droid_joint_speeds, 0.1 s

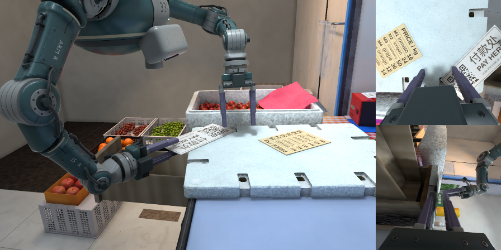R joints -14 44 -65 78 21 58 83, 161 -75 909, 58 82 0, 0 0 100, 22. L joints 70 27 -95 100 69 -66 -2, 326 34 946, 7 -22 -97, -97 -23 -2, 70. Torso joints 675. Camera 375 -784 1237, -22 91 -34, 97 22 -5

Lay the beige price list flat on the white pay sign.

[0.03, -0.05, -0.01, -0.03, -0.01, -0.02, 0.00, 1.00, 0.04, -0.15, 0.01, -0.91, 0.31, 0.67, -0.29, 0.21, 0.006]
